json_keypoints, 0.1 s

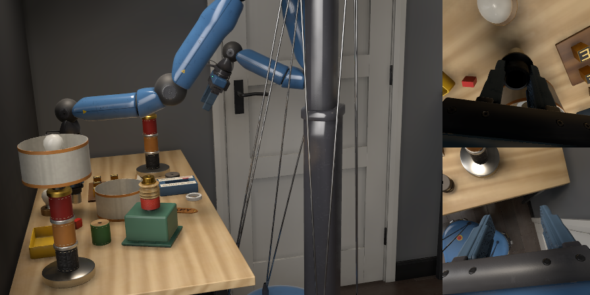R 375 -164 244, 49 9 -87, 49 -85 19, 68. L 563 422 103, 1 0 -100, -12 -99 -1, 34. Base. Camera -556 1804 659, 39 -88 -26, -92 -40 -4
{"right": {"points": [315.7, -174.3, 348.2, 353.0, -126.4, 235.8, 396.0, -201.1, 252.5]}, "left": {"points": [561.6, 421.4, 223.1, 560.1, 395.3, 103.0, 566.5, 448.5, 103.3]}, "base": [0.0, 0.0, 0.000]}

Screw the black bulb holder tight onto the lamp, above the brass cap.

{"right": {"points": [315.4, -175.0, 348.2, 352.6, -126.8, 235.8, 395.9, -202.0, 252.5]}, "left": {"points": [565.2, 405.8, 263.3, 572.3, 385.6, 143.2, 578.0, 429.4, 144.3]}, "base": [-0.1, 0.1, 0.000]}
